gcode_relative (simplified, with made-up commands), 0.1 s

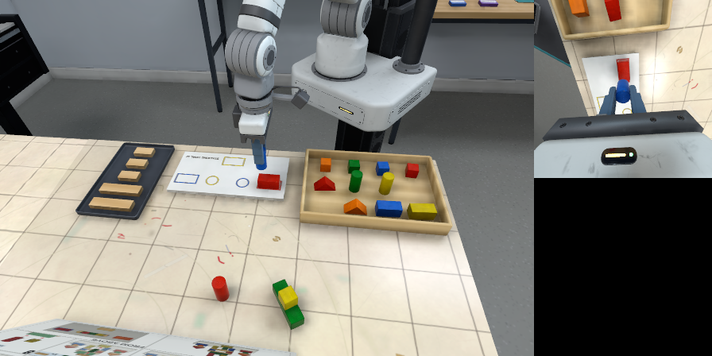R 499 118 105, -1 0 -100, 80 61 -1, 23. Base. Camera 847 526 566, -47 -53 -71, -72 70 -4

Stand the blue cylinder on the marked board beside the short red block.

G91 G1 X8.1 Y-9.0 Z-7.0 A0.0 B0.0 C0.0 S0.0
